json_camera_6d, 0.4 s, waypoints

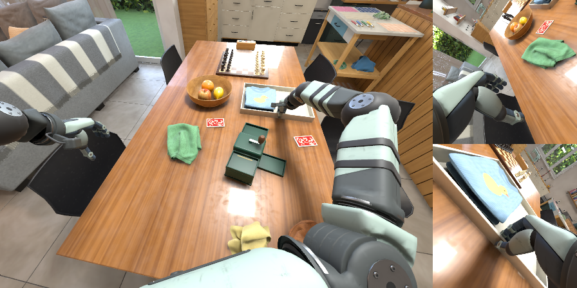R 323 -152 797, 0 61 79, 17 -78 60, 1, tips 12 31 105, 18 45 106, 3 45 105, -11 45 102. L -329 2 434, 0 62 78, 0 78 -62, 66, tips 12 0 104, 17 -78 105, 3 -79 105, -11 -79 102. Base. Head -15 52. Camera 1310, 0 -61 -79
{"right": {"position": [0.323, -0.152, 0.797], "rotation": [-0.986, -0.131, 0.101, 0.165, -0.780, 0.604], "gripper": 0.001, "thumb": [0.012, 0.031, 0.105], "index": [0.018, 0.045, 0.106], "middle": [0.003, 0.045, 0.105], "ring": [-0.011, 0.045, 0.102]}, "left": {"position": [-0.329, 0.002, 0.434], "rotation": [1.000, 0.000, 0.000, 0.001, 0.781, -0.625], "gripper": 0.066, "thumb": [0.012, 0.000, 0.104], "index": [0.017, -0.078, 0.105], "middle": [0.003, -0.079, 0.105], "ring": [-0.011, -0.079, 0.102]}, "base": [0.000, 0.000, 0.000], "head": [-0.261, 0.906]}

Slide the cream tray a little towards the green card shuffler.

{"right": {"position": [0.322, -0.144, 0.789], "rotation": [-0.986, -0.132, 0.101, 0.166, -0.779, 0.605], "gripper": 0.000, "thumb": [0.014, 0.044, 0.101], "index": [0.017, 0.037, 0.103], "middle": [0.003, 0.042, 0.104], "ring": [-0.011, 0.044, 0.101]}, "left": {"position": [-0.329, 0.002, 0.433], "rotation": [1.000, -0.001, -0.001, 0.001, 0.781, -0.624], "gripper": 0.066, "thumb": [0.012, 0.000, 0.105], "index": [0.017, -0.079, 0.105], "middle": [0.003, -0.080, 0.105], "ring": [-0.010, -0.079, 0.102]}, "base": [0.000, 0.000, 0.000], "head": [-0.259, 0.907]}
